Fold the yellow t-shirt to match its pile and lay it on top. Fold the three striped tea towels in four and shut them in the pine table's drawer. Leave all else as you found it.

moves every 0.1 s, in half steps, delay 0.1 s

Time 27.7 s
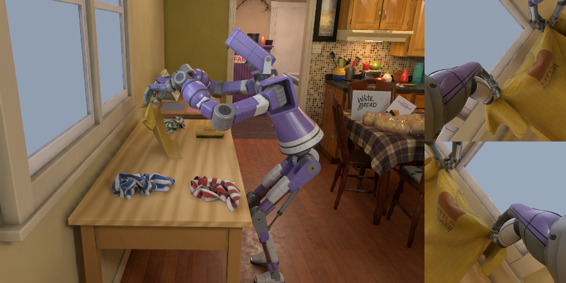C518 R423592749451587500421456457000t517543622i521558625m505558624r487555622e512592809 L425591685450587498579545459000t518454622i522441626m505448623r488449622e515594629

R484424500500500526500 L484424502500500526500
R482424500500500526500 L484424500500500526500
R480424500500500526500 L482424500500500526500
R478426498500500526500 L480424500500500524500
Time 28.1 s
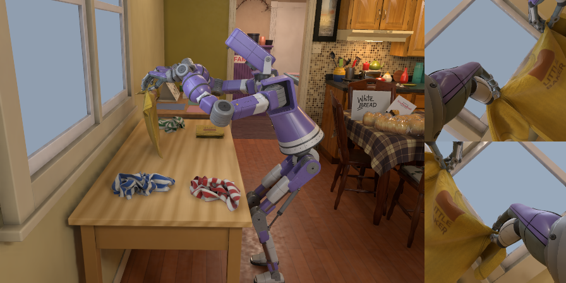C518 R419573749434575500432441457000t516543622i521558625m505558624r487555622e510588808 L420572686433575499568560458000t518454622i522441626m505448623r488449622e513589630

R478428498500500524500t500509497 L478426500500500524500
R480440500500500520500e494478494 L480438500500500522500
R486454500500500516500e496484496 L486458500500500516500
R492478502r500499500 L492476500
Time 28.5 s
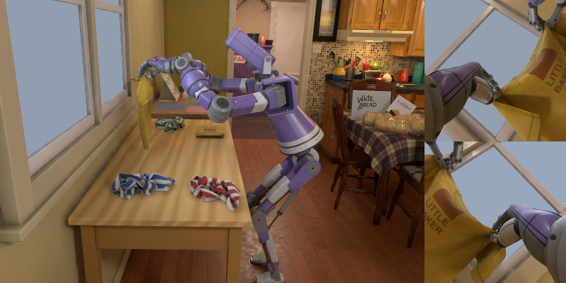C518 R414559749423564499442431457000t516543622i521558625m505558624r487555622e508584806 L416558686423563498558570458000t518454622i522441626m505448623r488449622e511586632

R498492500t500509496
L500500500
L502502500500500502500
hold
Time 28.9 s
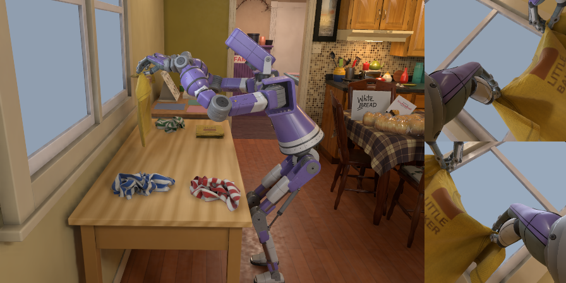C518 R413557749422562500444429457000t516543622i521559625m505558624r487554622e508584805 L415556686421562498557571458000t518454622i522441626m505448623r488449622e510585633

hold
hold
hold
hold
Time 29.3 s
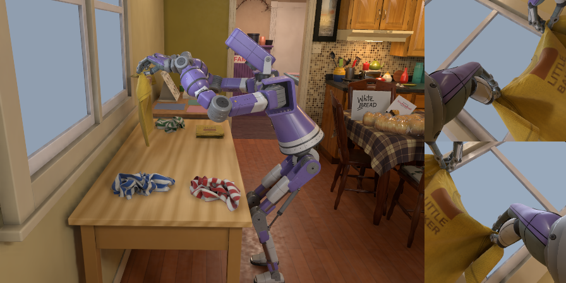C518 R413557749422562500444429457000t516543622i521558625m505558624r487554622e508584805 L415556686421561498556571458000t518454622i522441626m505448623r488449622e511586632

hold
hold
hold
hold
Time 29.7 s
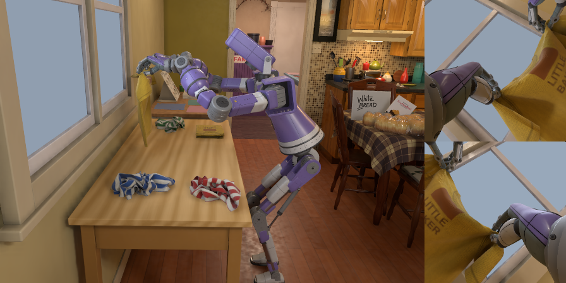C518 R413557749422562500444429457000t516543622i521558625m505558624r487554622e508584805 L415556686421561498556571458000t518454622i522441626m505448623r488449622e511586632

hold
R502512500500498496500 L500512500500500494500
R506524500500498488500 L502526498500500486500
R510542500500498480500 L508544498500502478500
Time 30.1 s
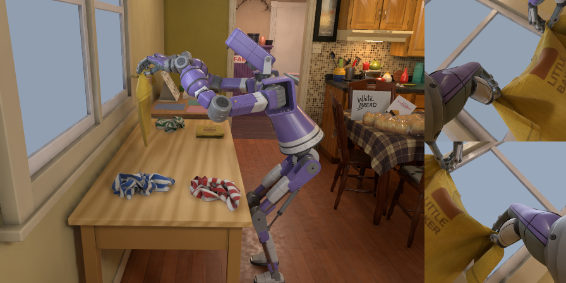C518 R414559749423564499443431456000t516543622i521558625m505558624r487554622e509585806 L415557685422563498558570458000t518454622i522441626m505448623r488449622e511586632

R514550498502498476500 L512554498498502474500e506498490
R518558500502496472500 L516560498498504470500e506498490
R522554500502496472500 L518558498498504470500e504498492
R526556502502496472500 L522560500498502472500e506506492
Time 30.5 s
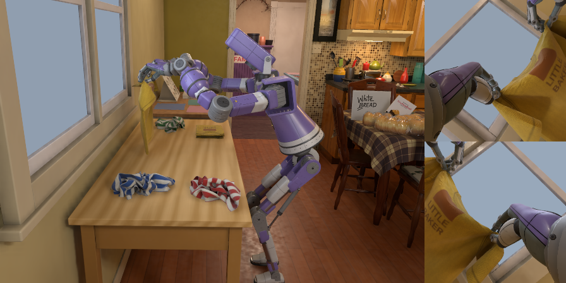C518 R417569749435576498432442454000t516543622i521558625m505558624r487554622e509585807 L418569685436576499569558457000t518454622i522441626m505448623r488449622e512586630

R530556500502498476500 L528558500498502476500e508506488
R534554501502498478500 L534554501498502478500e510514488
R538552499502498480500 L538552501500502478500e512512484
R540546501500498480500 L540546503500502480500e512512484
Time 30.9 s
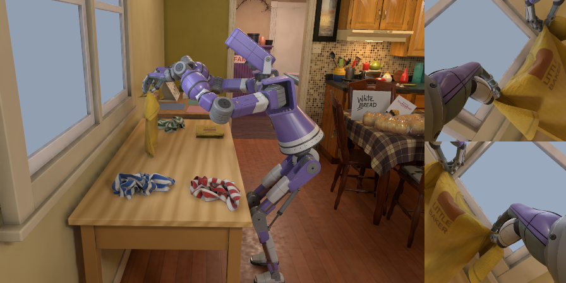C518 R424581749449586499425455452000t516543622i521558625m505558624r487554622e511587810 L425581685449586499577545455000t518454622i522441626m505448623r488449622e514588628

R544548501500496480500 L544546501498504480500
R544546503502496480500 L546544501498504482500
R546544503502498482500 L546544501498502482500
R546544501502498482500 L546544501500502480500
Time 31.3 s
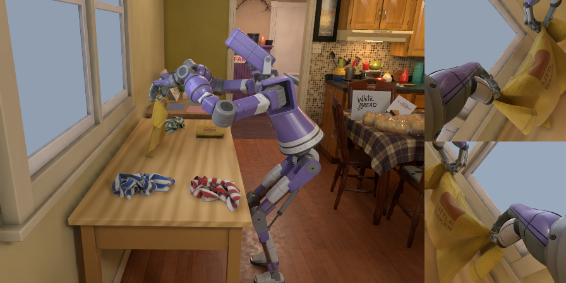C518 R432590749460591499421464450000t516543622i521558625m505558624r487554622e513590813 L433590685460592500581535453000t518454622i522441626m505448623r488449622e516590625

R546544501502498480500 L548546501500502480500
R544544501500498480500 L546544501498502482500
R544546501500498482500 L544544503498504482500
R544546501500496484500 L544546501500504482500
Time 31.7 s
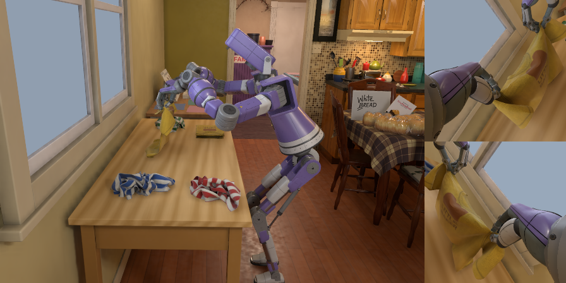C518 R444601749473596499417477449000t516543622i521558625m505558624r487554622e517593817 L445600686473596500584523452000t518454622i522441626m505448623r488449622e520594621

R546548501500496484500 L546546501500502484500
R546546501500496484500e520508518 L546548501500502484500
R544544501502496484500 L544546501500504486500
R546546501502498484500 L546546501500504484500
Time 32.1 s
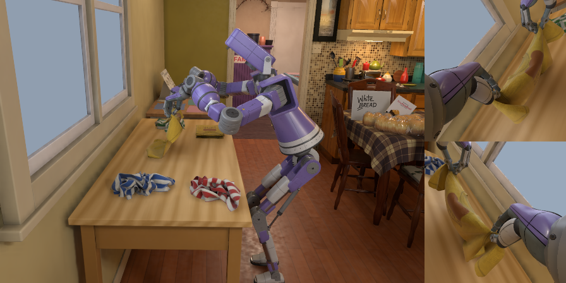C518 R453610750484599499417486447000t516543622i521558625m505558624r487554622e521595820 L454610686484599500586514450000t517454622i522441626m505448623r488449622e524597618

R548548499500498484500 L548546501500504484500
R546546501500498486500 L548544503500502484500
R544544501500496486500 L546544501500502486500
R538536501500496488500 L538536501498502488500
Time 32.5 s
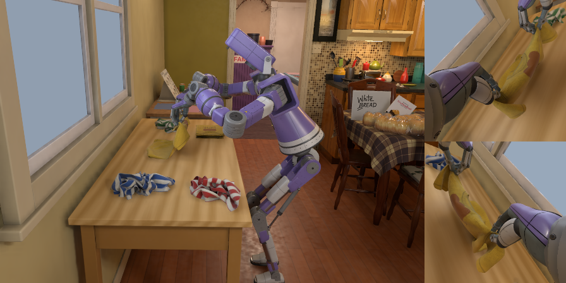C518 R463620750494600499417495445000t516543622i521558625m505558624r487554622e525599823 L465619686495600501585505448000t517454622i522441626m505448623r488449622e528600615

R528524500500498490500 L526526500498502490500
R514514500 L514514500
hold
R500500500
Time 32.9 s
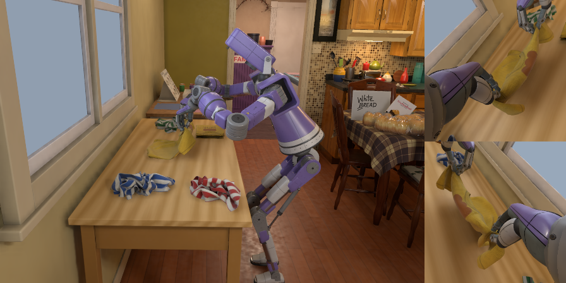C518 R468625750500600499417500444000t516543622i521558625m505558624r487554622e527600824 L470624686500600500585500447000t517454622i522441626m505448623r488449622e530601614

hold
hold
hold
hold
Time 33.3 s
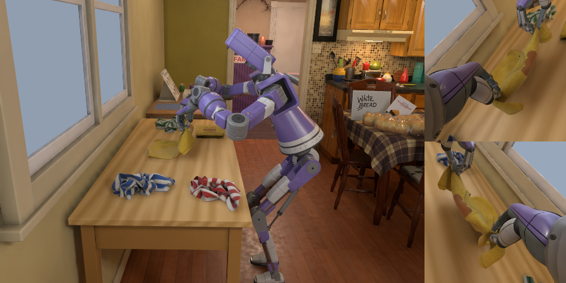C518 R468624750500600499417500444000t516543622i521558625m505558624r487554622e527600824 L470624686500600500585500447000t517454622i522441626m505448623r488449622e530601615

hold
hold
hold
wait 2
B493500500
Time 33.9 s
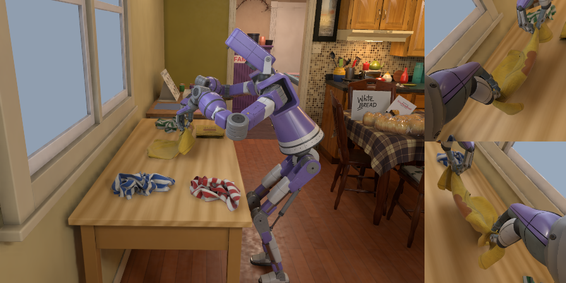C518 R468624750500600499417500444000t516543622i521558625m505558624r487554622e527600824 L470624686500600500585500447000t517454622i522441626m505448623r488449622e530601615

B480500500
B468501501
B464501501
B473501500
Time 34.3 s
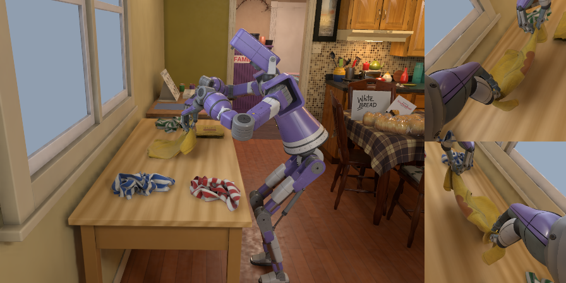C518 R477625749500600499417500444000t516543622i521558625m505558624r487554622e533600824 L479624686501600500585500447000t517454622i522441626m505448623r488449622e536601614

hold
hold
hold
hold
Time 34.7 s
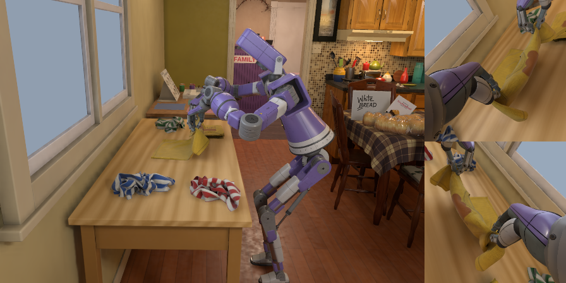C518 R481625749500600499417500444000t516543622i521558625m505558624r487554622e540600824 L483624686501600500585500447000t517454622i522441626m505448623r488449622e543601614

hold
hold
hold
hold
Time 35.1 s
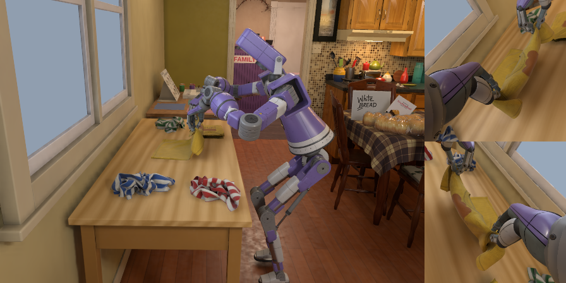C518 R482624749500600499417500444000t516543622i521558625m505558624r487554622e540600824 L483624686500600500585500447000t517454622i522441626m505448623r488449622e543601614

hold
hold
hold
hold
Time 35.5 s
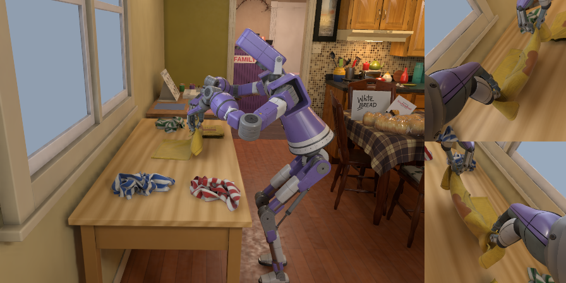C518 R482624749500600499417500444000t516543622i521558625m505558624r487554622e540600824 L483624686500600500585500447000t517454622i522441626m505448623r488449622e543601614

hold
R510504500 L510504500
R522510500 L522510500
R536516503 L536518501
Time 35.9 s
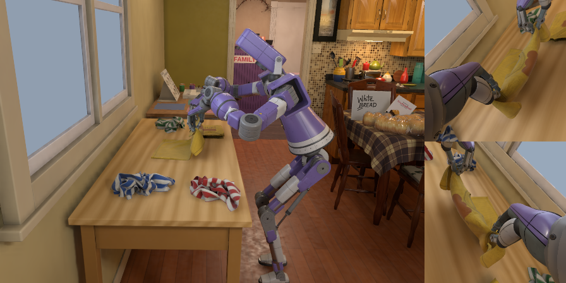C518 R484625749500600500417500444000t516543622i521558625m505558624r487554622e541600825 L485625686500600500585500447000t517454622i522441626m505448623r488449622e544601613

R546520503 L544522501
R550524503 L548524501
R548524501 L548524503
R550524503 L550526503
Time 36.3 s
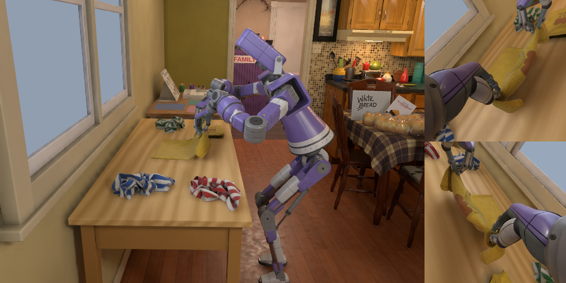C518 R494630750500600499417499444000t516543622i521558625m505558624r487554622e547601829 L495630686500600500585500447000t517454622i522441626m505448623r488449622e550603610

R548522503 L548524501500502500500
R540518503 L540520501
R530514500 L530514500
R516508500500500498500 L514508500
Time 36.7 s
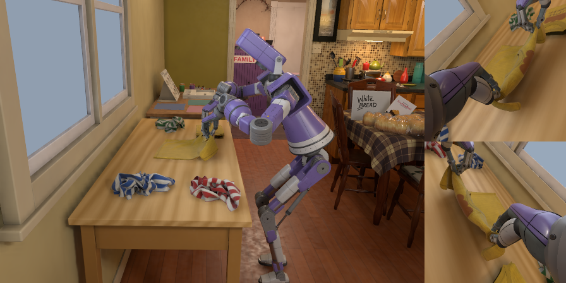C518 R502634750500600499417499444000t516543622i521558625m505558624r487554622e552602832 L503634687500600500585500447000t517454622i522441626m505448623r488449622e555604607

L504502500
R500500500
hold
hold
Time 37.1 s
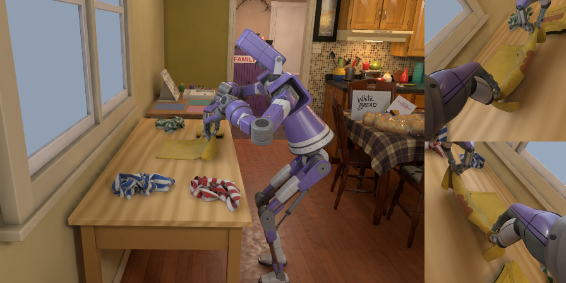C518 R503634750500600500417500444000t516543622i521558625m505558624r487554622e552602832 L504634687500600500585500447000t517454622i522441626m505448623r488449622e555604607

hold
hold
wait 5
R500504500504498500500 L500504502496504500500
R502510500506494500500 L502510504490510498500
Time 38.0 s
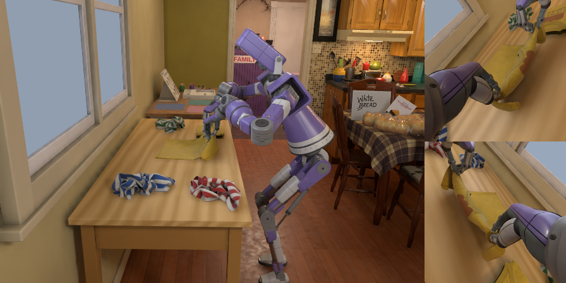C518 R503634750500600500417500444000t516543622i521558625m505558624r487554622e552602832 L504634687500600500585500447000t517454622i522441626m505448623r488449622e555604607

R502516498508490500500 L502516508484516498500
R504520498510488500500 L504520512480520498500
R506522498512486500500 L506522516480522498500
R508524498514486500500 L508524518480522496500
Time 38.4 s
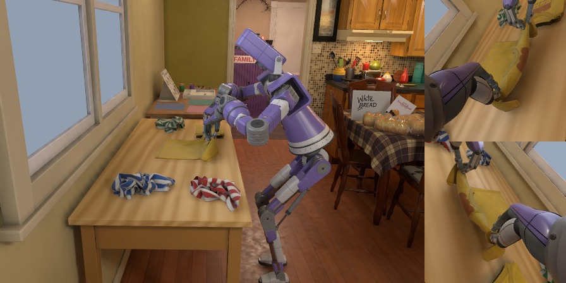C518 R503638750500600506421504438000t516543622i521558625m505558624r487554622e551603831 L504638688501599488578492437000t517454622i522441626m505448623r488449622e551605610

R510524498512488498500 L510524520480520496500
R510526498512488498500 L510526522482520498500
R510526498510488498500 L510524526488516498500
R512524496506490498500 L512526528492512496500
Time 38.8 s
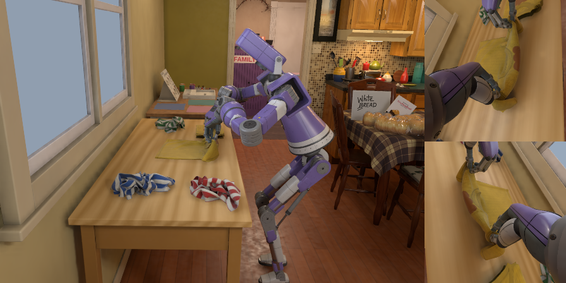C518 R505643750500599516428511431000t516543622i521558625m505558624r487554622e549605829 L506643692500597475567481428000t517454622i522441626m505448623r488449622e544609617

R514524496504492500500 L514524530494510496500
R514524496506492500500 L516526530494510498500
R516526496506492498500 L518526526494510498500
R518528498506492498500 L518528520496510498500i497529486
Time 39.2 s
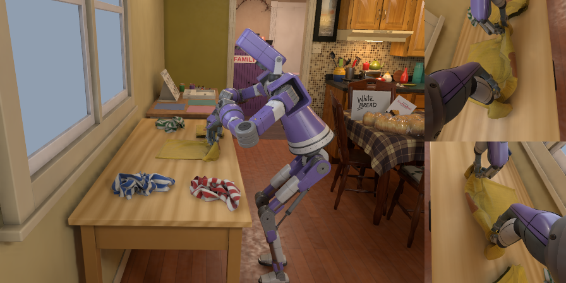C518 R508648750499598519432513428000t516543622i521558625m505558624r487554622e550607828 L509648698500596471562477425000t517454622i522441626m505448623r488449622e541611622

R522530504 L520528506500506498500
R522528510 L520528492504502500500e522504480
R522526516 L522526478506500500500
R520522520 L518522472506500500500t504465477
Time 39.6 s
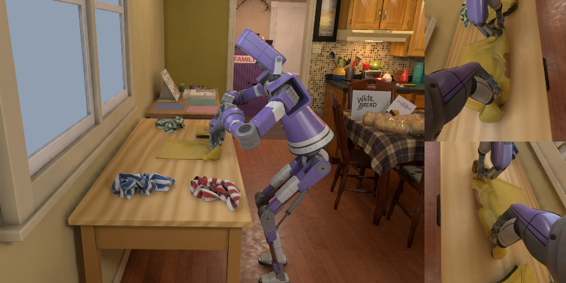C518 R512654751499598521434515427000t516543622i521558625m505558624r487554622e552608829 L513654698500596471559476423000t517454622i522442626m505448623r488449622e543614622

R516518520 L514516474
R512512514 L510510482502500500500
L506506490
hold
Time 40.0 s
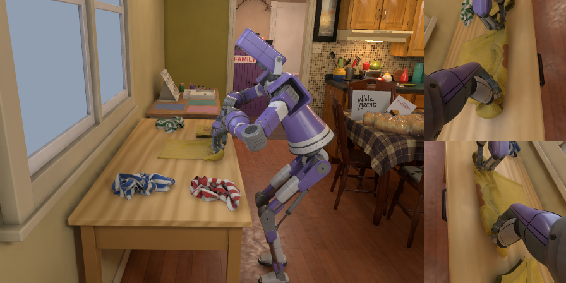C518 R515657754499598521434515427000t517543622i521558625m505558624r487554622e557607832 L516657694500596474559478422000t517454622i522442626m505448623r488449622e549613616

hold
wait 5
R500500502 Lt503468480i497527487m500508496
R502500502 L500500498t501482492i498518493m499503499r500498500
R502498502t500508497 Lt498504500i499504498m499496501r500493500
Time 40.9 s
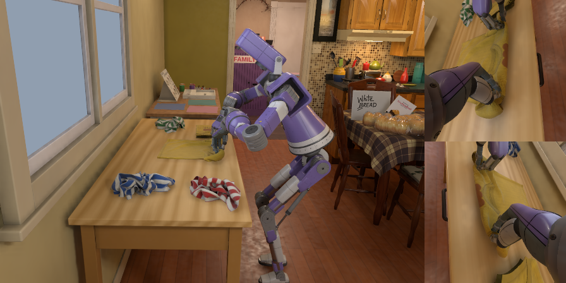C518 R515657754499598521434515427000t517543622i521558625m505558624r487554622e558607833 L516657694500596474559478422000t518454622i522442626m505448623r488449622e550613615

R502498502t499502500i499496499m499500500r500503500 L502498496t497511502i499500499m499493502r500492500
R502498504t499491502i500503500m499505501r500508500 L502498496t497514502i499498499m500491502r500492500
R502498504t499488502i500505500m500506501r500509500 L502498496t498515502i499495499m500492501r500494500
R502498504t499486502i500507501m500506501r500508500e500490504 L502498498t500508501i500495500r500495500
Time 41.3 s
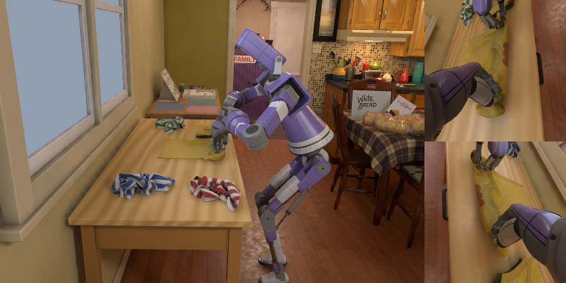C518 R516656755499598521434515427006t516539623i521559625m504560625r487559622e558606833 L516657693500596474559478422009t515465624i521441625m504440625r488440622e550613615

Rt499489501i500507501m500506501r500507500 L502498498t500505500i500495500m500496500r500495500
R500494504t500495500i500504500m500503500 L500492494504498500500t501503500i500495501m500496500r500495500
R500484504496502500500t500495500i500505500m500505500r500506500 L500484492506496500500t500504500i500494500m500495500r500494500
R498474506492502500500t500498500i500503500m500503500r500503500 L500476490508494500500t500504500i500495500m500495500
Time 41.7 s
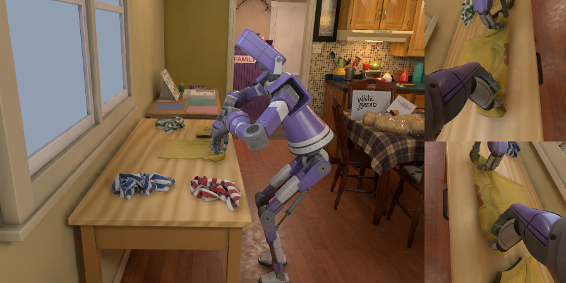C518 R516656756499598521434515427025t515527625i521566626m504566625r487567622e558605834 L516656692500597474559479422021t515472624i521436625m504435625r488435622e551612614

R498468506490504500500t500494500i500506500m500506500r500505500 L498468492512492500500t500506500i500494500m500494500r500494500
R496462506490504500500t500497500i500503500m500504500 L496464490512492502500t500504500i500496500m500496500r500496500
R496462506490506500500t500494500i500506500m500506500r500506500 L496462490512492502500t500507500i500494500m500494500r500493500
R492456510490508500500t500497500i500503500m500503500r500503500 L494454484512488502500t500504500i500496500m500496500r500496500
